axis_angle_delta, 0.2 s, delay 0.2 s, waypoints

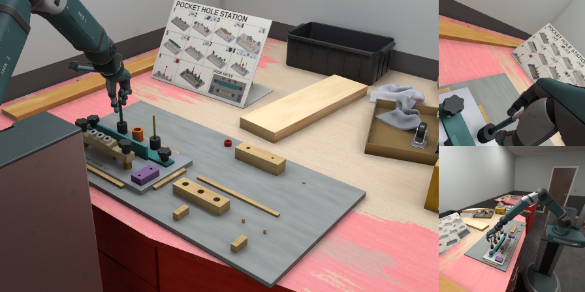R 329 -592 120, 2 0 -100, 36 -93 1, 17, tips 15 24 124, 15 70 126, 6 43 74. Base. Camera -736 309 779, 53 -68 -50, -78 -62 1

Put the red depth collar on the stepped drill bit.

position: 0.0 0.0 3.1; rotation: 0.31 -0.72 0.62 0.1; gripper: 2.1; thumb: 0.0 -0.3 0.0; index: 0.0 0.2 0.0; middle: 0.0 0.0 -0.1
base: 0.0 0.0 0.0
